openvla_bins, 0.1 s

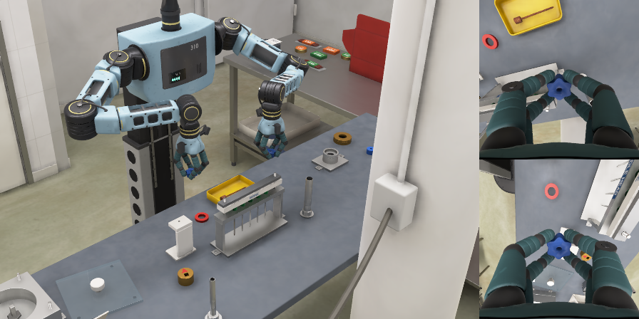R -151 38 1898, -1 85 53, 82 31 -49, 11, tips 19 -13 130, 19 14 131, -19 14 130, -19 -14 131. L 102 -26 2029, 0 85 53, 89 -24 39, 10, tips 19 13 130, 19 -14 130, -19 -14 130, -19 15 131. Base. Camera 1269, 0 -85 -52

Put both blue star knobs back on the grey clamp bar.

144 135 117 129 124 126 0 128 128 128 128 128 128 128 128 128 128 128 128 130 134 117 129 115 122 0 128 128 128 128 128 128 128 128 128 128 128 128 128 128 128
